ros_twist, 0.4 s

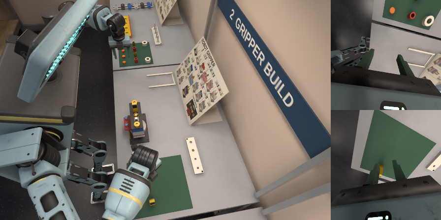R 383 -305 123, 0 0 -100, 80 60 0, 36. L 328 399 170, 1 -1 -100, 100 0 1, 64. Base. Camera 384 -565 971, 13 56 -82, 98 -18 3

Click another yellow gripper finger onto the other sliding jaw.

right_twist: {linear: {x: 0.009, y: -0.157, z: -0.066}, angular: {x: -0.01, y: 0.00, z: -1.19}}
right_gripper: {position: 0.036}
left_twist: {linear: {x: 0.000, y: 0.000, z: 0.000}, angular: {x: 0.00, y: 0.00, z: 0.00}}
left_gripper: {position: 0.064}
cmd_vel: {linear: {x: 0.000, y: 0.000}, angular: {z: 0.000}}
